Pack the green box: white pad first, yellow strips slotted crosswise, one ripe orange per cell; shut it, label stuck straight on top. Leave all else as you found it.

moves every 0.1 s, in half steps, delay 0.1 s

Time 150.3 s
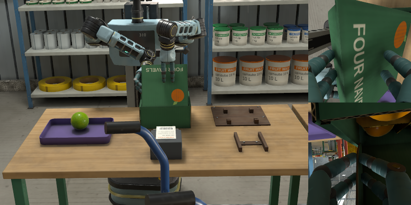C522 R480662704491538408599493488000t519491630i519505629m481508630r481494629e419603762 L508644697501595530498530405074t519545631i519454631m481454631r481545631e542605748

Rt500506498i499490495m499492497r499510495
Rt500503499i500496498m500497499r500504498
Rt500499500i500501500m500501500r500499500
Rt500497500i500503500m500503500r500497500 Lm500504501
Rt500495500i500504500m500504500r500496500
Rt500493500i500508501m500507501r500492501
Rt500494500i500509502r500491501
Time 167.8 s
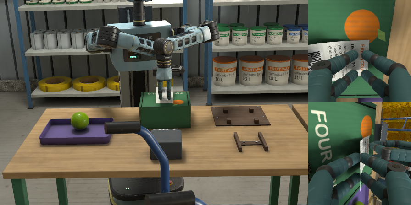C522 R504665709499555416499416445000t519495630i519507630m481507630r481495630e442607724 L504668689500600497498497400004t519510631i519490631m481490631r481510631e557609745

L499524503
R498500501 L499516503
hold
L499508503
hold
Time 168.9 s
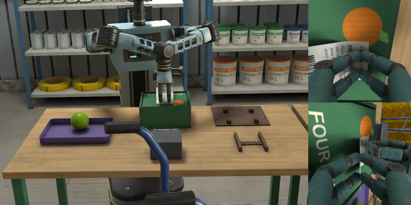C522 R504665709499555416499416445000t519495630i519507630m481507630r481494630e442607723 L504671688500600496498496400000t519508630i519495629m481494629r481506629e557610745

Rt500493500i500507500m500507500r500493500 Lt500498500i500502499m500503499r500496499
Rt500491501r500491501 Li500501500m500502499r500497499
Rt500492501r500492501 Lt500499500i500501500r500498499
Rt500494501i500502501r500494501 Li500501500m500501500r500499500
Rm500501501 Lt500500501i500499500m500501500
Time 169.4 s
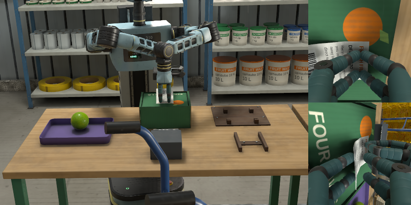C522 R504665709499555416499416445013t519485631i519514630m481514630r481485631e442607723 L504671689500600496498496400000t519508630i519494630m481493630r481507630e557610745

Rr500499500 Lm500499500r500501500
Rt500506498i500493497m500493497r500509497 Li500499500
Rt500511496i500486494m500486494r500516494 Lt500501500i500499500m500499500r500501500
Rt500512495i500483492m500483492r500518492
Rt500507498i500491496m500491496r500510496 Li500499501m500499501r500501501
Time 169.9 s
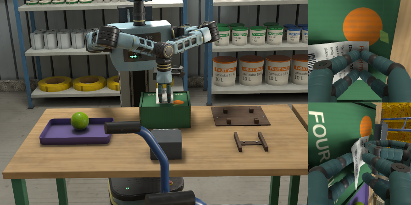C522 R504665709499555416499416445006t519487629i519509629m481509629r481489629e442607723 L504671689500600496498496400000t519508630i519493630m481492630r481508630e557610745

R499496507t500501501i500500501m500499500r500503500e502494504 Lt500499500i500502499m500503499r500497499
R498496519t500499502i500502502m500501502r500500501e510482511 Lt500496499i500506498m500506498r500494498
R499494534t500497501i500503502m500502502r500498501e518472518
R497492544i500504502m500504502e519472520 Lt500497499i500504498
R489486550504500500500t500501500i500502501m500502501r500501500e512468519 Lt500499500i500502499m500503499r500498499
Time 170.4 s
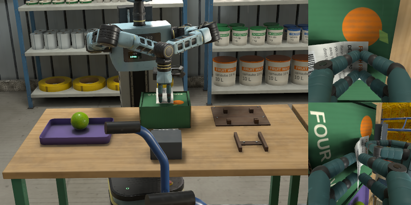C522 R504665710499555416499416445001t519489630i519506628m481506629r481490630e443605725 L504671689500600497498497400000t519506629i519494629m481493629r481506629e557610745

R467476546516500501500t500502500i500502501r500501500e476458510 Lt500500501i500501500m500501500r500499500
R440464537527500500500t500501500m500501501e432458494 L500504500t500503501i500496502m500495502r500504501
R415460518533502499500i500502501e392468480 L499492507m500496502
R430470503525502501500m500501501 L499490507t500504501r500503501
R459484498 Lt500503501
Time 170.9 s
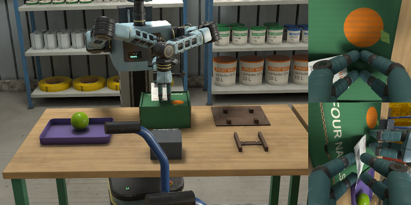C522 R496660719499564423499423436004t519489630i519509630m481509630r481489631e435597726 L504671689500600497498497400000t518508630i519492630m481491630r481509630e557610745

R485494501t500499500m500501500r500499500 L500494504t500501500
hold
Lt500499500
hold
R498498501 L498498501
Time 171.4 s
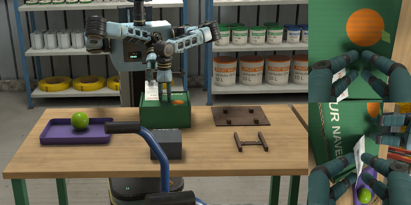C522 R491658718498569427499427431006t519488630i519510630m481510630r481489631e428596724 L504670690500600497498497400004t518510631i519490631m481490631r481510631e558609745

R502486499491500500500 L499480494
R508470494479500499500e518474518 L498456483
R520466481475500499500e526460530 L498438474
R530474467478500500500e528466529 L499432471
R539484456485500501500e527484518 L500446478
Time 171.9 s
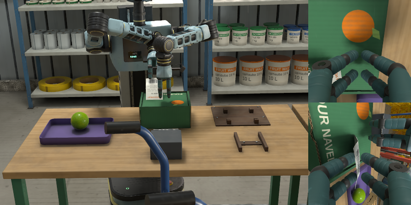C522 R493654716498561421499421439006t519488630i519510630m481510630r481489631e431593727 L504663686500600497498497400003t518510631i519490631m481490631r481510631e556607745

R544492449489500501500e526500507 L500468487
R544496449493498499500e523508502 L499486494
R543500452493498499500 L499494498
R534510465
R521522483
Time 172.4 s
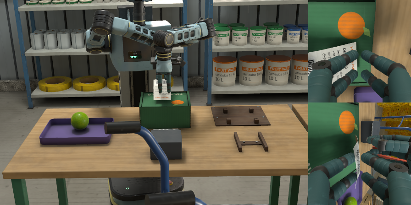C522 R502653705498555417499417445006t519488630i519510630m481510630r481489631e437591729 L504657684500600497498497400003t518510631i519490631m481490631r481510631e552605744

R508530503
R502530517
R500528522
R499528525 L499500503
R498530523 L499510512
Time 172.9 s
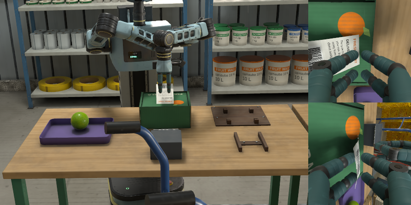C522 R504658706498554416499416446006t519488630i519510630m481510630r481489631e441595729 L504657684500600497498497400003t518510631i519490631m481490631r481510631e552605744

R499532521 L499524521
R499530516 L499536525
R498526514 L499540525
R498518510 L500540522
R499510507 L498540519
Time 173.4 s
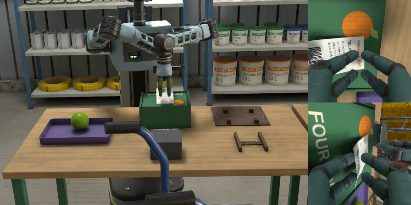C522 R504665710498554416499416446006t519488630i519510630m481510630r481489631e444598729 L504663687500600497498497400003t518510631i519490631m481490631r481510631e556607745

L498530514
L499518507
hold
hold
hold
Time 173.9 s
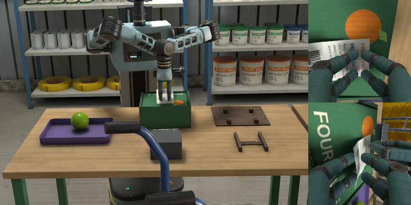C522 R504666710498555416499416445006t519488630i519510630m481510630r481489631e445599728 L504668689500600497498497400003t518510631i519490631m481490631r481510631e558609745

R498498501500502500500 L497500504
R498498501500506500500e507498505 L497504504
L499508503
R501500502500506500500 L499510503
L498512501
L498514501
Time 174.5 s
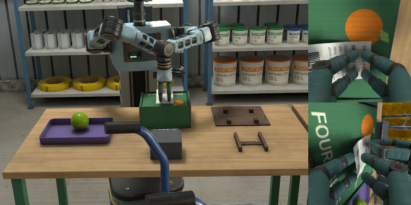C522 R504666710496555416498416445006t519488630i519510630m481510630r481489631e446598729 L504669689500600497498497400003t518510631i519490631m481490631r481510631e558609745

R498498501
hold
hold
hold
L498506501
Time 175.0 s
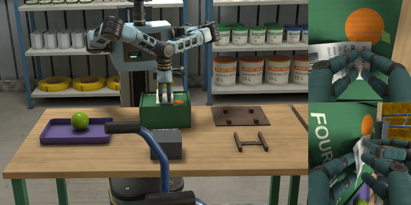C522 R504666710495555416497416445006t519488630i519510630m481510630r481488631e446598729 L504670689500600497498497400003t518510631i519490631m481490631r481510631e558610745

Li500499500
L498508501
hold
Lr500500501
hold
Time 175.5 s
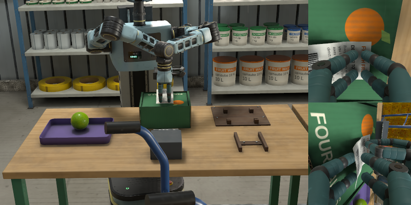C522 R504666710495555416497416445006t519488630i519510630m481510630r481488631e446598729 L504670689500600497498497400003t519510631i519490631m481490631r481510631e558610745

hold
L498510501t500501501r500501501
L498512501
L498514501
L498516501
Lr500502501
L498516501502498499500i500500501
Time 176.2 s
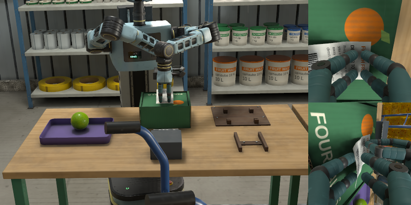C522 R504666710495555416497416446006t519488630i519510630m481510630r481488631e446598729 L504670689500600496498496400003t519509631i519490631m481490631r481509631e558610745

Lt500502501
hold
Lr500503501
hold
Ri500501500 L498518501t500502501
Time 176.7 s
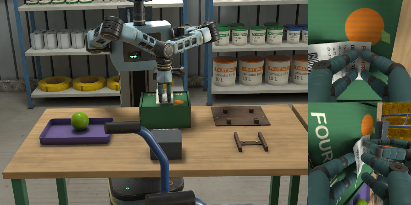C522 R504666710495555416497416446006t519488630i519510630m481510630r481488631e446599729 L504670689500600497499497400003t518510631i519490631m481490631r481509631e557610745

Rt500497500i500504500m500504500r500498500
Rt500493501i500509501m500509501r500493501
Rt500491501i500512501m500512501r500490501 Lt500502501
Rt500492500r500491500
Rt500494500r500493499
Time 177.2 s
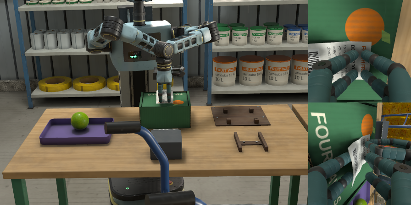C522 R504666710495555416497416446023t519480631i519519631m481519631r481481632e446598729 L504670689500600497499497400003t518510631i519490631m481490631r481509631e557610745

Rt500496500r500495499 Lt500503501
Li500499501r500504502
Rr500498499 Lm500499501
Rr500500499
Rt500500499r500502500 Li500498501
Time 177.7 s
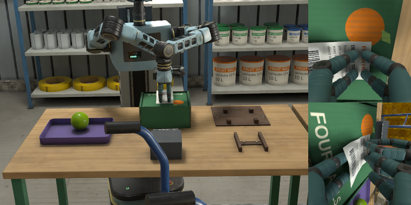C522 R504666710495554416497416446032t519475631i519523631m481523632r481474631e446599729 L504670689500600497499497400003t518510631i519491631m481490631r481510631e557610745

Rt500501500
Rt500502500
hold
hold
hold
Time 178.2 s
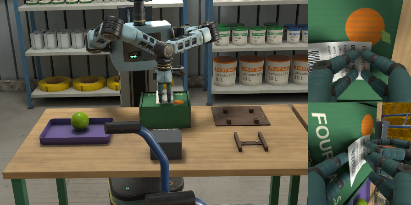C522 R504666710495555416497416446030t519477631i519523631m481523632r481476631e446598729 L504670690500600497499497400003t518510631i519491631m481490631r481510631e557610745

Li500497501m500498501
R498502496
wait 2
Lr500504502
Li500496501
hold
Lr500505502
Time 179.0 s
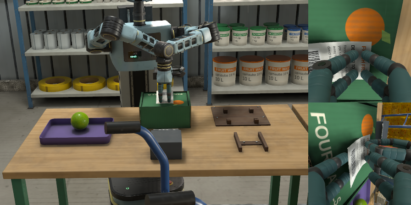C522 R504666710495555416497416446030t519477631i519523631m481523632r481477631e446599729 L504670689500600497499497400004t519510631i519490631m481490631r481510631e558610745

R499498507 Lt501503501m500498501
R499498521
R497496535
R494494541502500499500
R478484542509500500500
R453472537520500499500 Lm500497501
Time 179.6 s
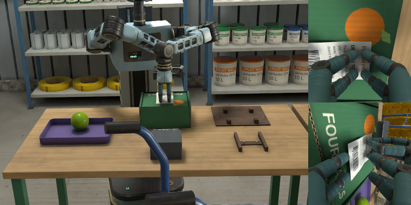C522 R504665715495555416497416445030t519477631i519523631m481523632r481477631e447598730 L504670689500600497499497400004t519510631i519490631m481490631r481510631e558610745

R426462521530500498500
R402460500536500500500e369476469 Lt500502502
R386464478536500500500e342482474 Lr500506502
R377468463536502500500
R372470454534502501500
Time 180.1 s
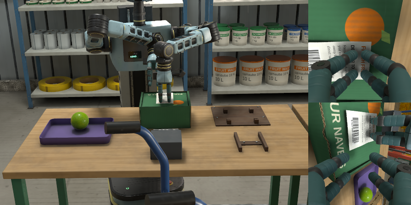C522 R489658719496570429497428430030t519477631i519523631m481523632r481477631e427594725 L504670689500600496499496400004t519509631i519489631m481490631r481509631e558610745

R372470450534502501500 Li500498501
R371470448534500501500 Lt499504501
R371472448533500499500
R392478458529500499500e373534550
R433488473 Li500498501
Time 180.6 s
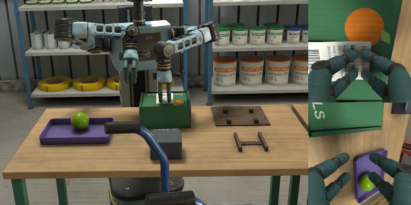C522 R463652709497585448497448415030t519477631i519523631m481523632r481477631e389600728 L504670689500600496499496400004t519510631i519489631m481490631r481510631e558610745

R471494486 Lt500503502m500498502
Lt500503502
R499500498501502502500
Li500499501
Lr500505502
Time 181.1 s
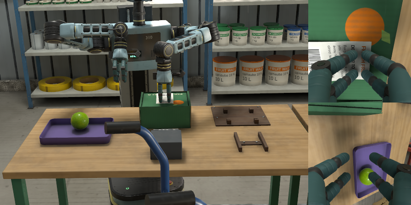C522 R454651706497589455497455411030t519477631i519523631m481523632r481477631e380602733 L504670689500600496499496400005t518510631i519489631m481490631r481511631e558610745

L500516500
L499502503
L500486509t500503501
L500482531m500497501r500504502
R499498503 L502484553t500501500i500501500m500499500r500501501
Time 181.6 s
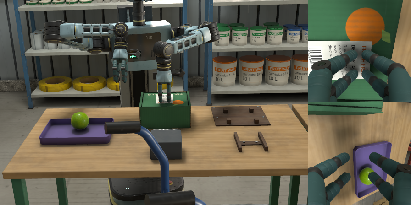C522 R454651705496589455496455411030t519477631i519523631m481523632r481477631e380602732 L504670690500600497499497400007t519512632i519489632m481489632r481513632e558610745

L503496559t500498499i500501499m500501499r500497499
L501508547t500497499r500496498
L502522526
L501528511r500498499
hold
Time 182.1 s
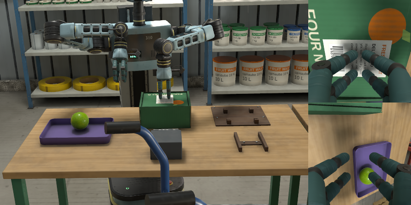C522 R454651706496589455496455411030t519477631i519523631m481523632r481477631e380602733 L504670698500600497499497400004t519510631i519490631m481489632r481511632e563608748

hold
L500502504r500499500
L499492507
L500484522
L501480538
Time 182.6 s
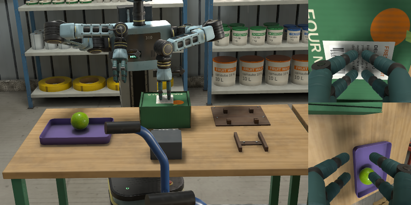C522 R454651705496589455496455411030t519477631i519523631m481523632r481477631e380602732 L504671699500600497499497400004t519510631i519490631m481490631r481510631e563608748

L502486553
L503498555
L502512539
L502522521
L500524509
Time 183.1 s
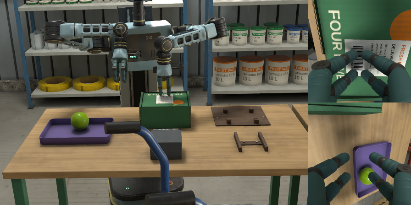C522 R454651706496589455496455411030t519477631i519523631m481523632r481477631e380602733 L504669708500600497499497400004t519510631i519490631m481490631r481510631e568607751

L500520504
L499514503
hold
hold
hold
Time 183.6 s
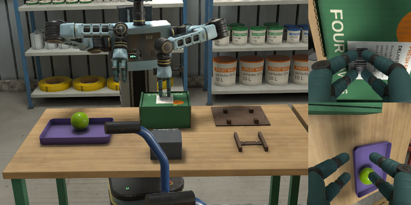C522 R454651706496589455497455411030t519477631i519523631m481523632r481477631e380602732 L504671708500600496499496400004t519510631i519490631m481490631r481510631e568608751

Rt500493500i500508500m500508500r500493501 L501486502t500513500i500487500m500487500r500514500
L506458504t500525499i500475499m500475499r500526499
Rt500494500r500494500 L528438506t500526499i500479500m500476499r500525499
L551432513t500510500i500489500m500488500r500511500
L581442520t500499500i500498500m500498500r500501500
L605450522m500502500e567490563
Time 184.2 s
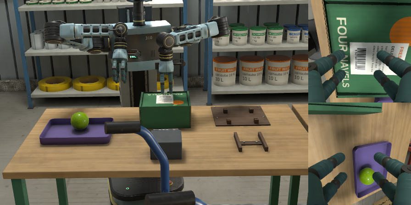C522 R454651705496589455496455411045t519470631i519530632m481530632r481470631e380602733 L508663709500600497499497400050t519535631i519469631m481467631r481533631e571605754

L616456523m500502500e571496572
L622458524e569502575
L622460524e563508576
L615462525
L582472517
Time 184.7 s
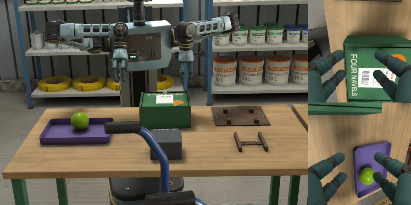C522 R454651705496589455497455411045t519469631i519531632m481531632r481469631e380602733 L531654713499600497499497400046t519531631i519469631m481469631r481531631e586604769

hold
L515494504
hold
hold
hold
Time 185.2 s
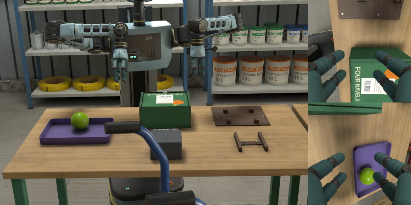C522 R454651705496589455497455411045t519469631i519531632m481531632r481469631e380602733 L542650715500600497499497400046t519531631i519469631m481469631r481531631e590606775

hold
hold
R500498504 L501500502
hold
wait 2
L499500503
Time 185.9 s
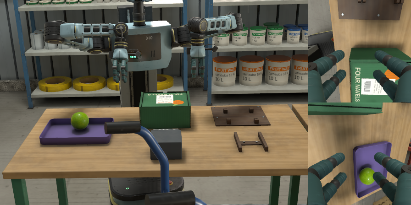C522 R454651706496589455497455411045t519469631i519531632m481531632r481469631e380602733 L542650715500600497499497400046t519531631i519469631m481469631r481531631e590606775

hold
hold
hold
hold
hold
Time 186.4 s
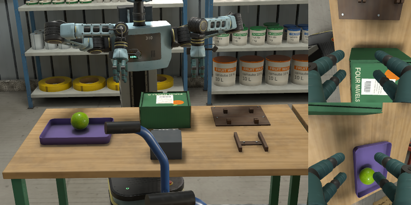C522 R454651706496589455497455411045t519469631i519531632m481531632r481469631e380602733 L542650715500600497499497400046t519531631i519469631m481469631r481531631e590606775

hold
hold
hold
hold
hold
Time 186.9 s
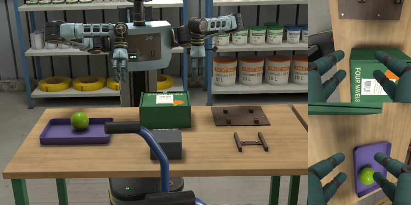C522 R454651706496589455497455411045t519469631i519531632m481531632r481469631e380602733 L542650715500600497499497400046t519531631i519469631m481469631r481531631e590606775

done
